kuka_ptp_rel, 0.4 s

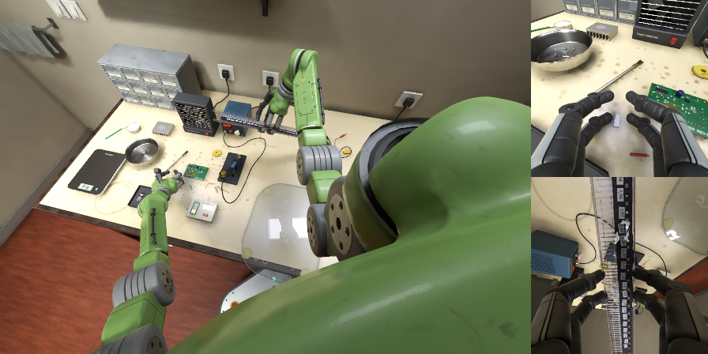R joints 28 13 53 43 155 142 -51, 574 -326 241, 18 44 -88, -93 37 0, 37, tips 17 -27 145, 18 26 145, -18 27 146, -18 -27 146. L joints -7 10 25 34 45 -23 49, 700 69 28, 76 -31 -58, -38 -93 0, 15, tips 18 16 147, 18 -15 147, -18 -18 147, -18 19 147. Torso joints 769. Head -32 60. Camera 91 -36 839, 42 -26 -87, -52 -85 0

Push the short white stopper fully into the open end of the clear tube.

R: PTP_REL {A1 -6.27, A2 -1.16, A3 3.21, A4 -1.23, A5 -13.85, A6 -0.64, A7 1.82}
R: GRIP(22.3)
L: PTP_REL {A1 -0.05, A2 -0.12, A3 0.22, A4 -0.02, A5 -0.20, A6 -0.03, A7 0.25}
L: GRIP(15.4)
